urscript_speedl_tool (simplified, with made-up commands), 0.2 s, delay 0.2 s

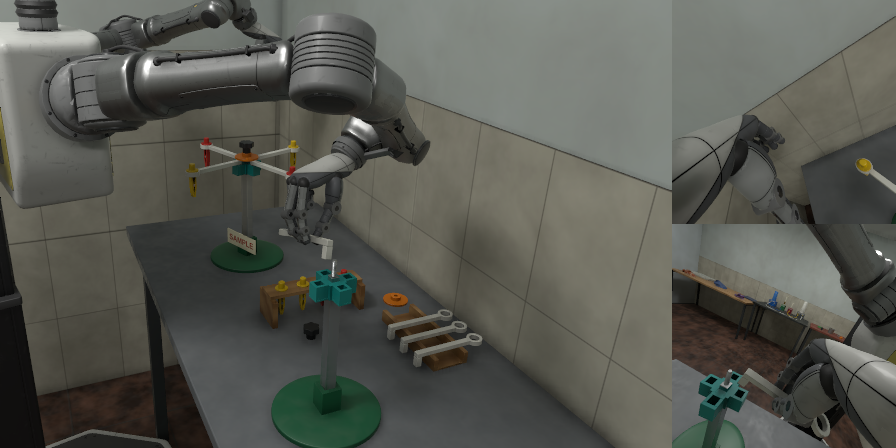R -23 408 916, -9 93 -34, -85 -26 -47, 7, tips 17 39 134, 25 61 135, 8 61 135, -12 47 60. L -163 273 1639, 0 100 0, -80 0 -60, 104, tips 9 10 133, 25 -112 135, 7 -113 135, -11 -113 131. Base. Camera 705, 2 39 92, 100 -5 0

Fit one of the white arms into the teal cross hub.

right: speedl(in_tool([-0.003, 0.002, 0.003, 0.00, 0.00, 0.00]), a=5)
right: rq_move(255)
right: set_thumb([0.000, 0.000, 0.000])
right: set_index([0.000, 0.000, 0.000])
right: set_middle([0.000, 0.000, 0.000])
right: set_ring([0.000, 0.000, 0.000])
left: speedl(in_tool([-0.001, 0.002, -0.001, 0.00, 0.00, 0.00]), a=5)
left: rq_move(0)
left: set_thumb([0.000, 0.000, 0.000])
left: set_index([0.000, 0.000, 0.000])
left: set_middle([0.000, 0.000, 0.000])
left: set_ring([0.000, 0.000, 0.000])
set_base([0.000, 0.000, 0.00])
